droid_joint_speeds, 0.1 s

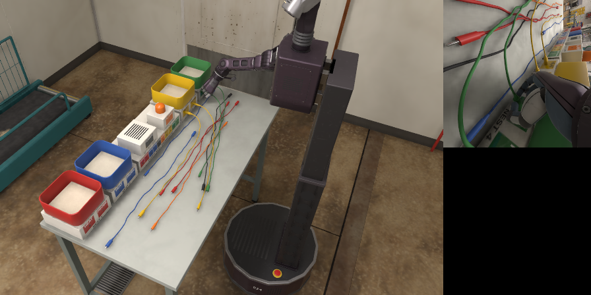R joints 26 38 -25 49 84 -49 -127, 520 -359 29, 51 -26 -82, 10 97 -24, 7, tips 16 25 88, 16 51 91, 6 38 53, -8 36 47, -19 35 43. Torso joints 839. Base. Camera -47 1198 1262, 21 -68 -70, -95 -32 4

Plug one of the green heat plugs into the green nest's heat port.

[0.24, 0.00, -0.21, -0.12, -0.21, -0.38, 0.53, 0.90, -0.001, 0.011, -0.007, 0.001, 0.019, 0.003, 0.000, -0.005, 0.015, 0.000, 0.000, 0.000, -0.009, 0.001, 0.011, 0.000, 0.000, 0.000, 0.00]
